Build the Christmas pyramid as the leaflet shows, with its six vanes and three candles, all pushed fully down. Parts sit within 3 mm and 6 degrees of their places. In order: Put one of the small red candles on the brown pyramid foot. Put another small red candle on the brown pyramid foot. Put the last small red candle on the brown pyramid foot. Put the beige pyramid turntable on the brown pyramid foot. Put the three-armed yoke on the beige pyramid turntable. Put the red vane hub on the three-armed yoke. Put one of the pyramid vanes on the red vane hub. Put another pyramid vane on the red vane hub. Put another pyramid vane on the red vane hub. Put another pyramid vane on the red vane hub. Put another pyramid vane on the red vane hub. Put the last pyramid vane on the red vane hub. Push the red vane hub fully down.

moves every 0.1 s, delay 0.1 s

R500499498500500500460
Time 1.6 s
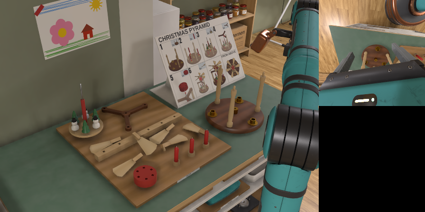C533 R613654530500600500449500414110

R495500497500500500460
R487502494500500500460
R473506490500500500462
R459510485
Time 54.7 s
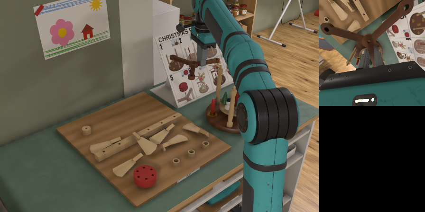C533 R543651559499600500466499594015

R572477497500510499500
R571478497500510499500
R569485497500510499500
R564493497500509499500
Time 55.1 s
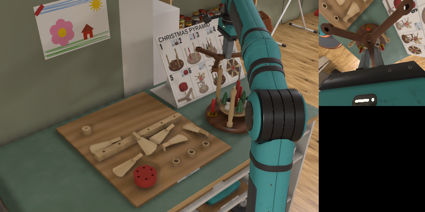C533 R566644559499600500477500597015

R548505498
R530513498500504500500
R514518499
R506517499
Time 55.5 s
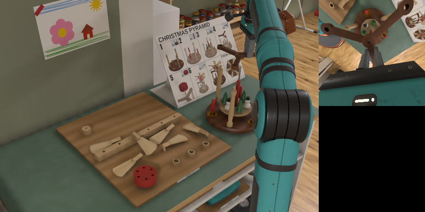C533 R580646558499600500483500599015

R502513499
R501508498
R500504498
hold
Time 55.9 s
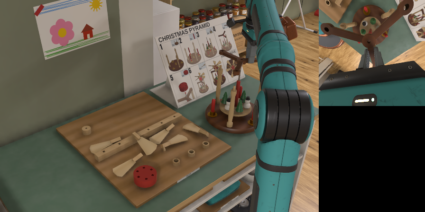C533 R581650558499600500484500599015

hold
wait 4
R500500499
R500502500
R501504500500500499500
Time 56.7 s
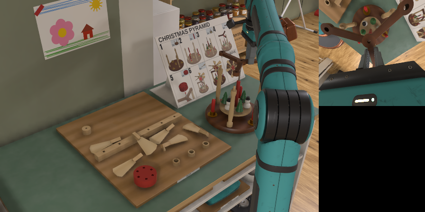C533 R581651558499600500484500599015

R501505500
R501506499
R500506499
R500506498
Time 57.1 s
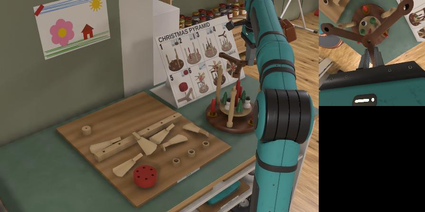C533 R581653559500600500484500599015

R500506498
R500506498
R500506498
R500506498
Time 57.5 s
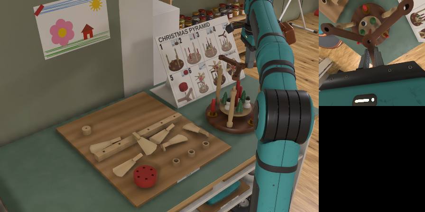C533 R581655559500600500484500599015

R500506498
R500506498
R501506498
R501506498
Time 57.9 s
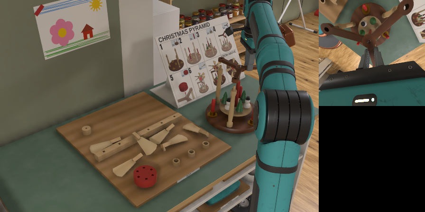C533 R581658559500600500484500599015

R501506498
R500506498
R500506498
R500506498
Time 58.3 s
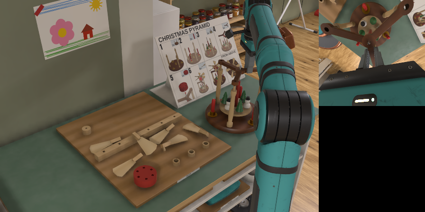C533 R581660558500600500484500599015

R500506498
R500506499
R500506499
R500506499
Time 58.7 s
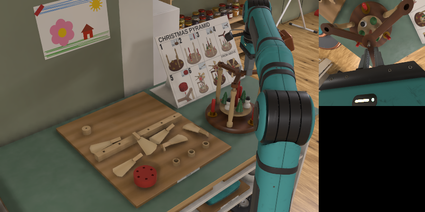C533 R581663558500600500484500599015

R501506499
R501506498
R501506498
R500505498
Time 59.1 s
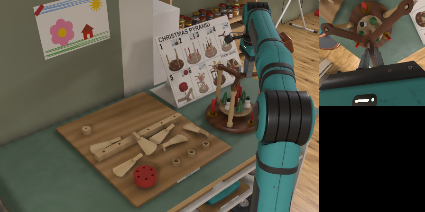C533 R581665558500600500484500599015

hold
hold
hold
R500500499500500500517
R500499499
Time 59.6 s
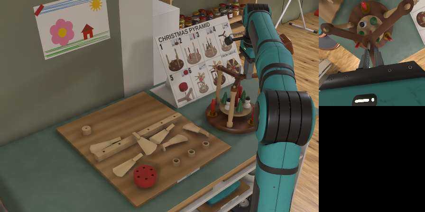C533 R581666558499600500484500599015

R501498499
hold
hold
hold
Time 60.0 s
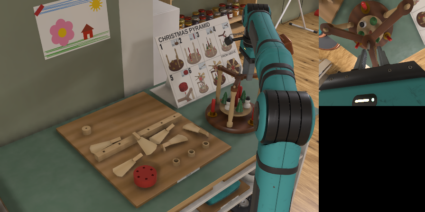C533 R581666558499600500484500599032

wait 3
R500489499
R499478498
R497460495
R493449490500499500540
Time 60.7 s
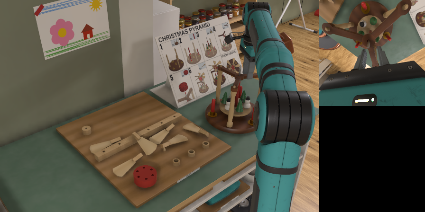C533 R581662558500600500484500599032

R481448479500498500540
R469457466500496500540
R458474455500495500534
R452490448500494500500
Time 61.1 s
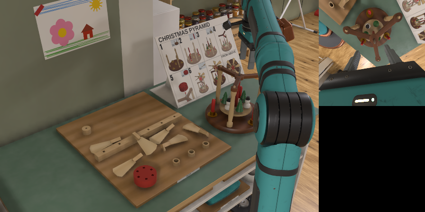C533 R575648552500600500482500598089

R449502446500494500500
R448509446500495500500
R448511445500495501500
R448512445500495501500
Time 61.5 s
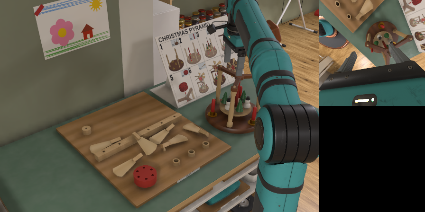C533 R558648535500600500475500597094

R449512445500494501500
R448512445500494500500
R448513445500494500500
R448513445500494501500
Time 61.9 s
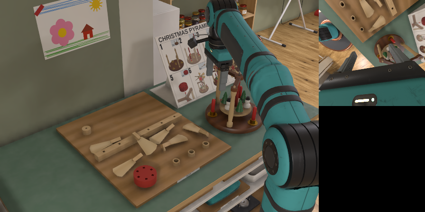C533 R542652518500600500470500595094

R449515445500494501500
R449517446499494501500
R450521447499495501500
R450524448499495501500
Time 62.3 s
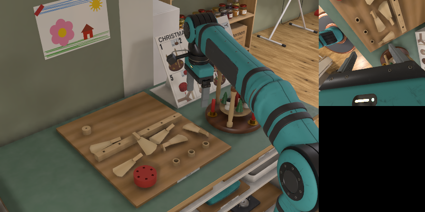C533 R525657501501600500463500593094

R451528448500495501500
R452530449500495501500
R453533450500495501500
R453534451500495501500
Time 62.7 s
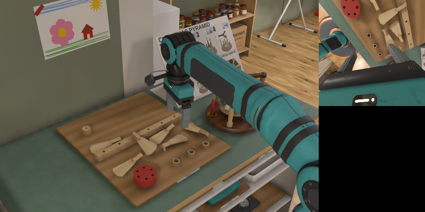C533 R510666485500600500458500591094

R454537452500495501500
R456539454499495501500
R462543460499495500500
R469545468
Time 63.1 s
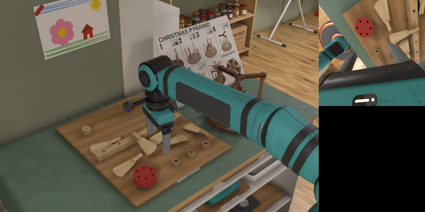C533 R495678470500600501454500589094

R480541479
R490533489
R496521495
R499511498
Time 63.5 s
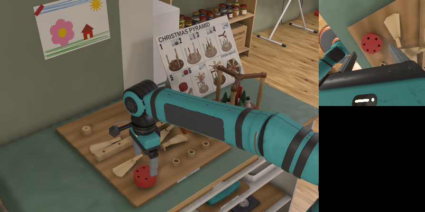C533 R489691463501600500451500587094

hold
hold
hold
hold
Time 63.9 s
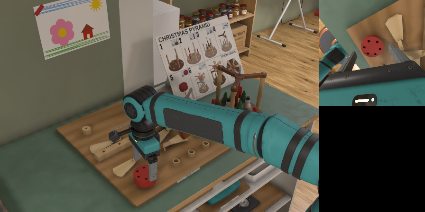C533 R489693463500600500451500587094

R501505500500499501500
R501511500
R501518501
R501521501
R501521500
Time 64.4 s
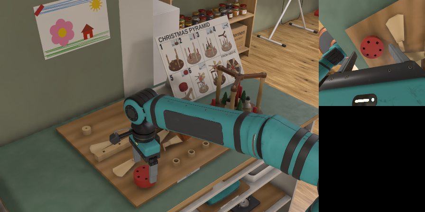C533 R489697463500600500451500587094

R501518500
R501512499
hold
R501502499
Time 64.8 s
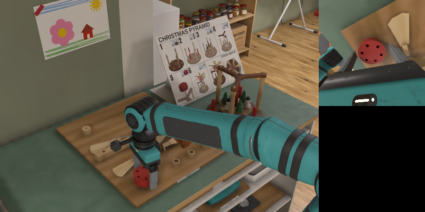C533 R489703463500600500451500587094

R501500499500500500460
R501499499500500500460
R501499499500500500460
R501499500500500500490
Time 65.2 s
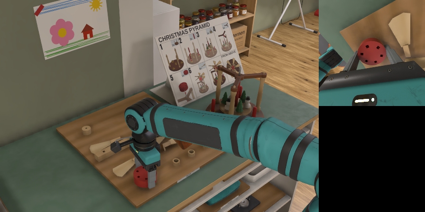C533 R489703463500600500451500587070

R501497500500500500490
R501489500500500500490
R501480499
R501472499
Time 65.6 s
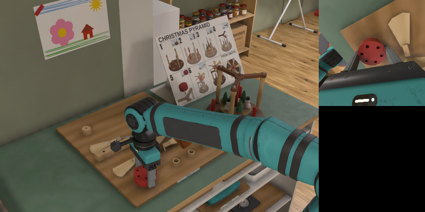C533 R489701463500600500451500587070

R500470499
R500478500
R500487500
hold
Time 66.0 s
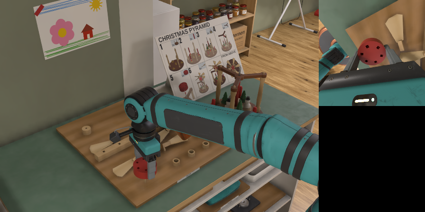C533 R489693463500600500451500587070

hold
hold
R507495506500498500500
R514490513500495500500
R525482525500492500500
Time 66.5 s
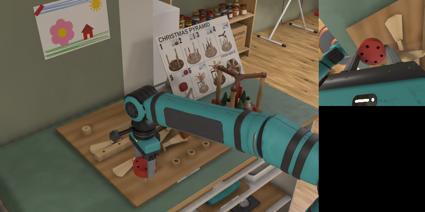C533 R489693464500600500450500586070

R534476535501489500500
R541471544501487500500
R545469548501485500500
R546468550501484500500
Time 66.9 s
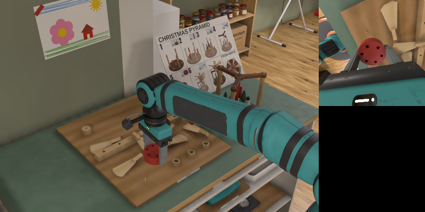C533 R500685475499600499440500580070

R547468551501484499500
R548467551501484499500
R548467551501484499500
R549467551500484499500
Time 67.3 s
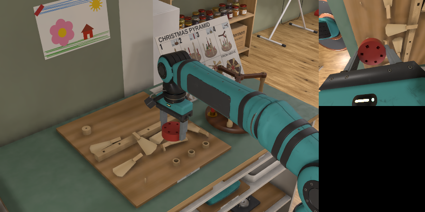C533 R514675492499600500426500568070

R548467550501484499500
R548467550501484499500
R548466550501484499500
R548466551500484500500
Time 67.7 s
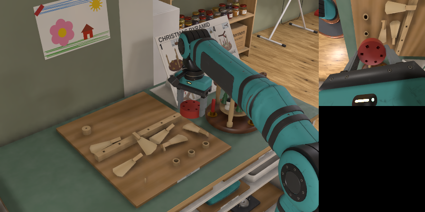C533 R529665508499600500415500553070

R548467551500484500500
R548467551500484500500
R548467550501485499500
R548467550501484499500
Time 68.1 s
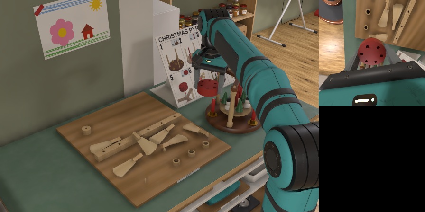C533 R544655524499600499407499537070

R548467550500484499500
R548468550500484499500
R547469550500484500500
R547475549500485500500
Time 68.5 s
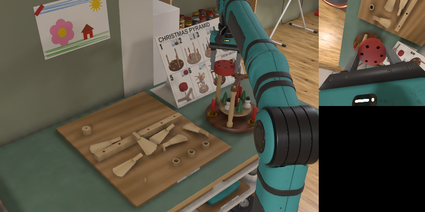C533 R559645541500600499402500521070

R544483546500485500500
R534497535500489499500
R522509522501492499500
R511515510
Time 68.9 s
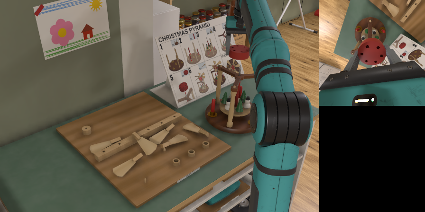C533 R572641555500600499400500506070

R505515503
R502512500
R501509499
hold
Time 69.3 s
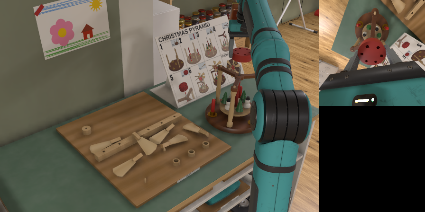C533 R574646557500600500400500503070

hold
hold
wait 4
R500500498
R500502498499500501500
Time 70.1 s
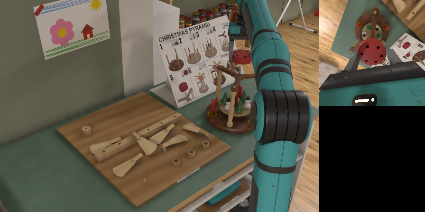C533 R574647557500600500400500503070

R500504498
R501506498
R501506498
R501506498
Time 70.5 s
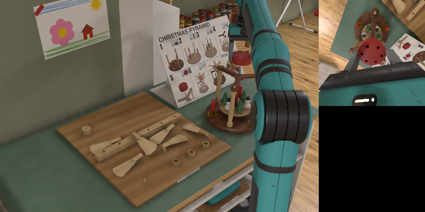C533 R573649557500600499400500503070

R500506498
R500506499
R500506499
R501506499
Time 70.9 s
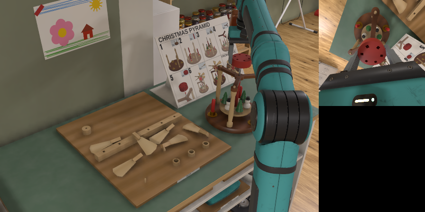C533 R573651557500600499400500503070

R501506498
R500506498
R500506498
R500506499
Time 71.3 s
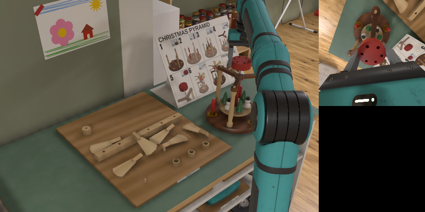C533 R574653557500600499400500503070

R500505499
hold
hold
hold
